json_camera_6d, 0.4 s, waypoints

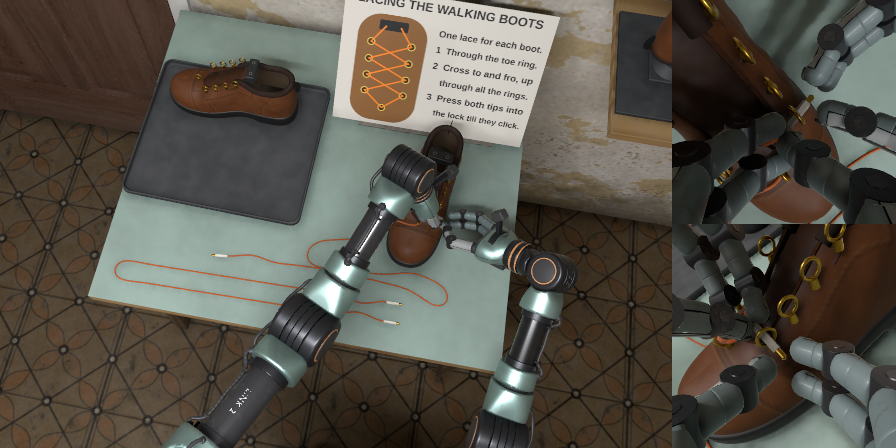R 228 0 1396, -66 -37 66, 74 -46 49, 8, tips 0 -13 146, 12 12 146, -12 12 146. L 181 -19 1384, 25 30 92, 47 79 -39, 0, tips 0 4 146, 12 -7 148, -12 -1 147. Base. Camera 2144, 1 -36 -93
{"right": {"position": [0.228, 0.000, 1.396], "rotation": [-0.122, -0.810, -0.573, 0.741, -0.458, 0.491], "gripper": 0.008, "thumb": [0.000, -0.013, 0.146], "index": [0.012, 0.012, 0.146], "middle": [-0.012, 0.012, 0.146]}, "left": {"position": [0.181, -0.019, 1.384], "rotation": [0.846, -0.529, -0.062, 0.468, 0.794, -0.387], "gripper": 0.000, "thumb": [0.000, 0.004, 0.146], "index": [0.012, -0.007, 0.148], "middle": [-0.012, -0.001, 0.147]}, "base": [0.000, 0.000, 0.000]}

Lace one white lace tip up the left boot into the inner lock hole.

{"right": {"position": [0.222, -0.003, 1.399], "rotation": [-0.122, -0.810, -0.574, 0.741, -0.459, 0.490], "gripper": 0.008, "thumb": [0.000, -0.013, 0.146], "index": [0.012, 0.012, 0.146], "middle": [-0.012, 0.012, 0.146]}, "left": {"position": [0.185, -0.017, 1.386], "rotation": [0.846, -0.530, -0.063, 0.469, 0.794, -0.387], "gripper": 0.000, "thumb": [0.000, -0.002, 0.144], "index": [0.012, -0.001, 0.145], "middle": [-0.012, 0.003, 0.146]}, "base": [0.000, 0.000, 0.000]}
